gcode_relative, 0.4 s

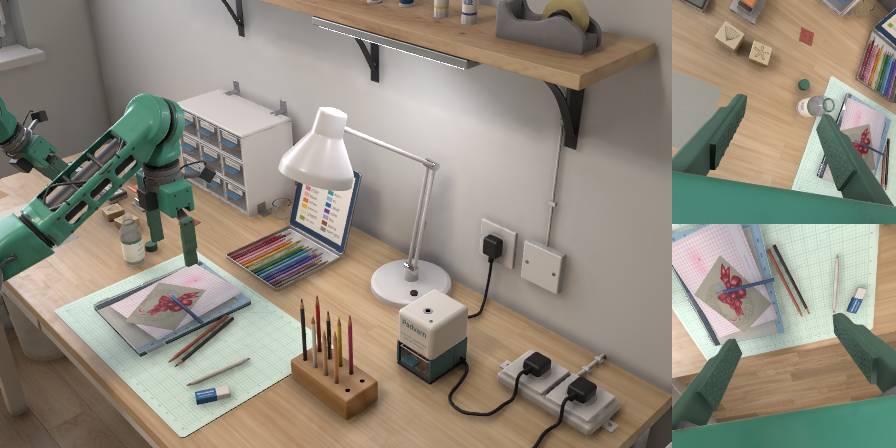R 502 -256 220, 0 0 -100, 0 -100 0, 104. L 503 178 196, 58 -7 -81, 16 -97 20, 78. Base. Camera -69 -1361 956, 57 65 -50, 74 -67 -3

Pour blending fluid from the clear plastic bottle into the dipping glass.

T2 G91 G1 X-9.6 Y-53.3 Z-52.5 A7.2 B-14.2 C-2.6 S66.0
